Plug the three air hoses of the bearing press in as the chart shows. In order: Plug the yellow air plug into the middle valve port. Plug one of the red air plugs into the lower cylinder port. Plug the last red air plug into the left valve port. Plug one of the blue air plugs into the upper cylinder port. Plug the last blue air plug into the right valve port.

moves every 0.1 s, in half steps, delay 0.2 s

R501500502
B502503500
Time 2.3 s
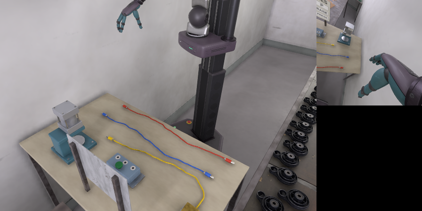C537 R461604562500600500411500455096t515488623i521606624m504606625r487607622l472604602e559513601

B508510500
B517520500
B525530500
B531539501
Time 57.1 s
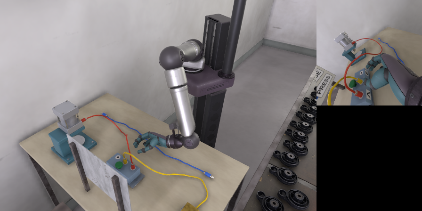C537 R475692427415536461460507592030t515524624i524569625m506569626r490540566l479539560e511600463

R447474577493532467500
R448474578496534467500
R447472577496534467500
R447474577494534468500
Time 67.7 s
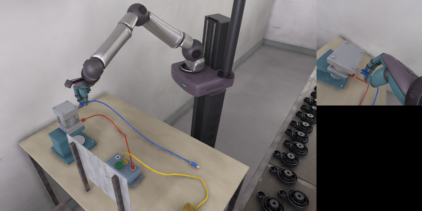C537 R411657464499600499426500567009t515533624i525557626m506557625r490543556l478541551e475576521

R495500494
R495498494500502500500
R495498494500504500500
hold
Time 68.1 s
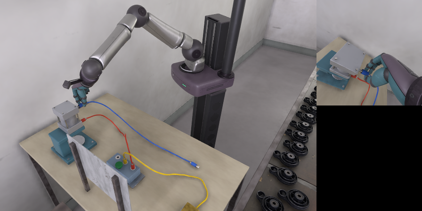C537 R410657462498600498426500567009t515533624i525557626m506557625r490543556l478541551e475577520

Rt505521493i496486494m500492496
hold
hold
R498498494500502500500t507527490i497483493m499490495
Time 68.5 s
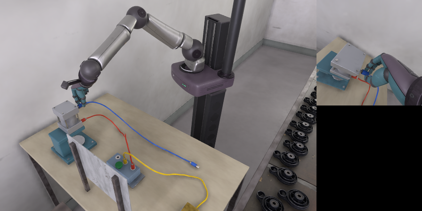C537 R409657462498600498427500569009t514533624i524557625m506557625r490543556l478541551e475578519

R495498488500504500500t507528489
R493498485498506501500m499490495
R493498485498506501500
R494496487498506501500
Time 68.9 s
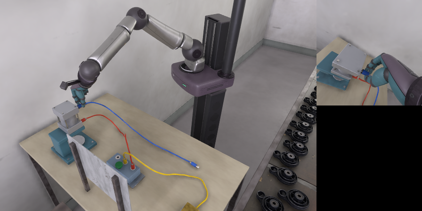C537 R409657461499600499428500570009t514533624i523557626m507556625r490543556l478541551e474579518

R494496487498506501500
hold
hold
hold
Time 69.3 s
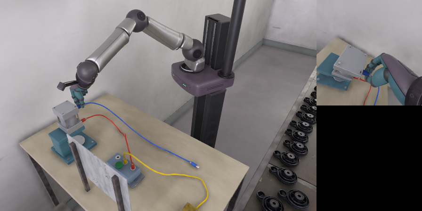C537 R408657460498600499431500573008t513533624i522557626m507557625r490543556l478541551e474581515

R495498488497500503500t511533485i497480491m498486493
R494496484497502503500t512543476i496474487m498481489
R493496482497504503500t513544474i494474486m499480488
Rt509546473i491477489m499478487
R497498487498502501500i493475488m499478487
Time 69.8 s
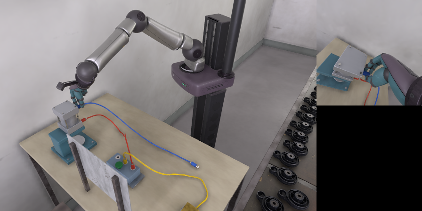C537 R408657460498600499432500573008t512533624i526555625m505557625r490543556l478541551e474581514

R497498487
hold
R495498485496500501500
hold
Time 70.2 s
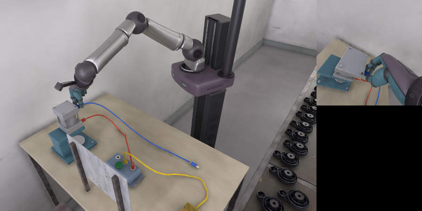C537 R407657459498600499434499575007t510534624i525556626m506557625r490543556l478541551e473582513

hold
R499498496t511543476i494476488m498478488
R501500502t510538481i495479490m499481490
R502500506t509534485i495481492m499484492
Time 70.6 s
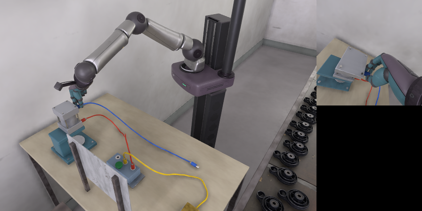C537 R407657459498600498435500576007t510535624i525556626m506557625r490543556l478541551e473583513

R505500506t508531487i497483493m499485493
R506498508500498500500t508529488i500483493m500486493
Rt506528489i501484493m499487494
Rt506527490i497484494
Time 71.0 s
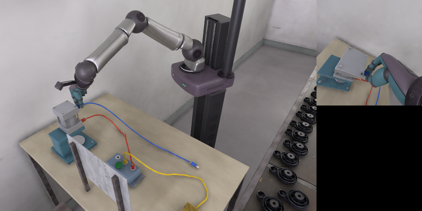C537 R407657459497600497434500576008t511534624i520556626m507557625r490543556l478541551e474581514

Rt505527490i495485494
Rt505526490m498488494
R501500502t505526491i496486495
Rt504518494i499492497m499494497r500499502l500500501
R501500502t503503498i500504499m500504499r500498506l501499505
Rt503493500i501512499m500512500r500498505l501497506
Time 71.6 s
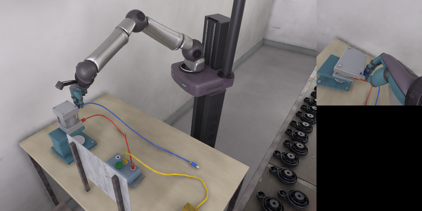C537 R408657460497600497434500575008t512533625i523556626m507557625r490543556l478541551e474581515

Rt502491500i501513499m500512500r500498507l501498507
Rt502490500i500511499m500510500l500499504
Rt500495500i499504500m500504500r500500504l500500503
Rt500499500m500501500
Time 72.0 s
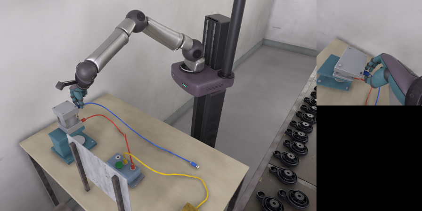C537 R408657459497600497434500575022t515528624i524565625m507566625r490541562l479539557e474581515

Rm500499500
hold
R503496503500502500500
R508482509500506500500
R517466517499514498500
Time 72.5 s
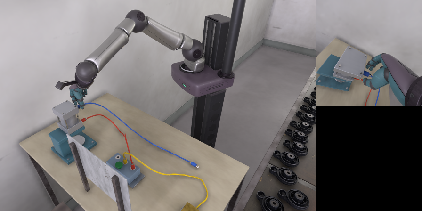C537 R408657460497600497434500575030t515524624i524569625m507569625r490541566l479539560e474581515

R535456520497524500500
R557458517496534501500
R582484501494536502500
R602512481491536505500
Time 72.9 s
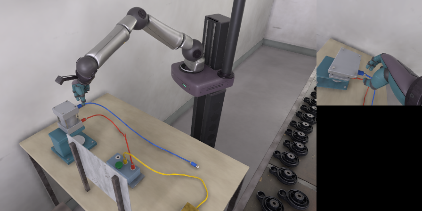C537 R411652462497600497442501582030t515524624i524569625m507569625r490541566l479539560e475578516

R615532468490534506500
R618540463488534505500
R618542463488534505500
R618542463488534505500
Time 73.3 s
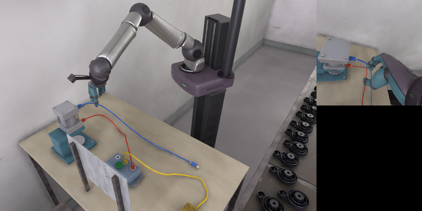C537 R429654458492599492461504592030t515524624i523569625m507569625r490541566l479539560e479574515

R618542463488534505500
R619542464488534505500
R619542464490534506500
R618542463490534506500
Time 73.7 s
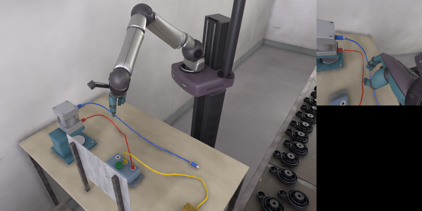C537 R447661451487598488479509597030t515524624i523569625m507569625r490541566l479539560e481573510

R618544463490534503500
R615544462490534501500
R615544465492534499500
R615544462493534498500
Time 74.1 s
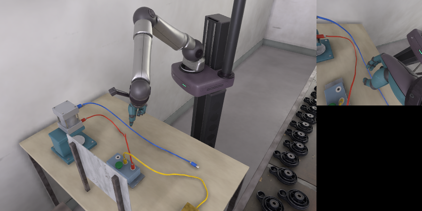C537 R471670443480597485502516599030t515524624i523569625m507569625r490541566l479539560e484575502

R615546462495534494500
R614546461496534493500
R612548462498534488500
R612548462501534486500
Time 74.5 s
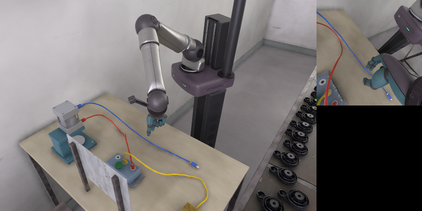C537 R492678436478596485523520595030t515524624i523569625m507569625r490541566l479539560e487579493

R609548462501534483500
R609550462503534482500
R608550463503532479500e505574454
R607552462503532476500e498588460
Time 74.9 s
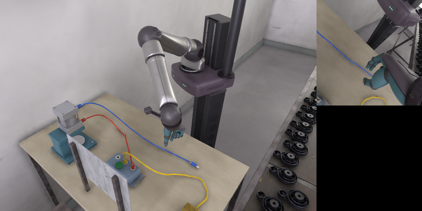C537 R509686429483598490542517589030t515524624i523569625m507569625r490541566l479539560e490588482

R601548464503530476500e488604468
R591544468503528476500e492594475
R571534476502522480500e494580481
R552524484501516486500e495560491
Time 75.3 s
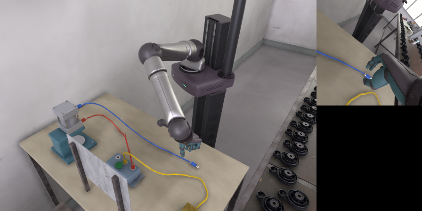C537 R531697422496600495562506578030t515524624i523569625m507569625r490541566l479539560e490603475

R529514494501510492500e495540497
Re496524498
hold
R501498502
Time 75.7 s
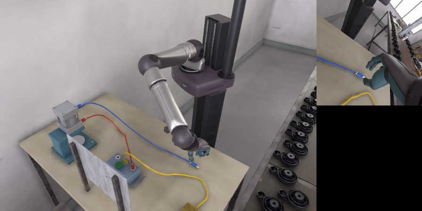C537 R540701419503600497569500572030t515524624i523569625m507569625r490541566l479539560e489615472

hold
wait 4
R494514508500496500500
R488528513500494500500
R483542517500492500500
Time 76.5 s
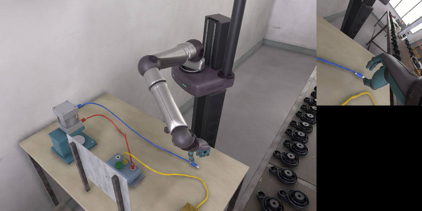C537 R540701418504600497570500572030t515524624i523569625m507569625r490541566l479539560e489616472

R486548514
R491546511498496501500
R497538505
R500524503
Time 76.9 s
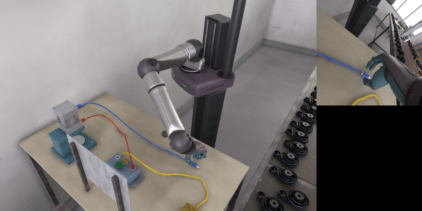C537 R537709421504600497567499574030t515524624i523569625m507569625r490541566l479539560e488619472

hold
hold
hold
R502498506t500505500i500495500m500495500
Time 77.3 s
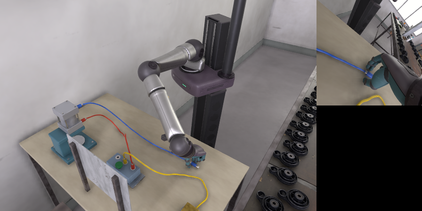C537 R537713421504600496566500575030t515524624i523569625m507569625r490541566l479539560e488622472

hold
R502498506t500505500i500495500m500495500
Rt500505500i500495500m500495500
Rt500504500i500495500m500495500
Rt500504500i500495500m500495500
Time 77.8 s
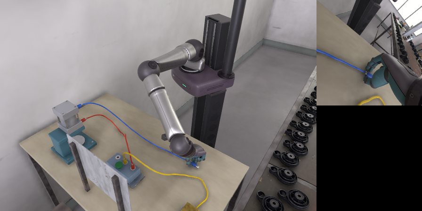C537 R537713421504600496566500575020t515529624i523564625m507564625r490541566l479539560e488622472

Rt500504500i500494500m500495500
Rt499500500i500494500m499500500
Rt500499500i500494500
Rt500506499i500498499m500497499
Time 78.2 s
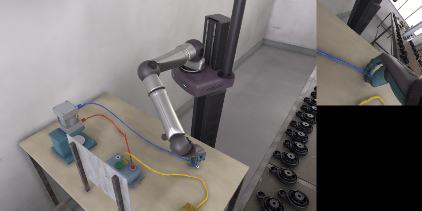C537 R537713421504600496566500575013t515532625i524559626m507560626r490541566l479539560e488622472

Rt502516495i499495497m500492497r500500498l500501498
Rt503523492i498493496m500489496r500500497l501500497
Rt503524491i498490496m499489495
Rt502522492r500500497l501500497
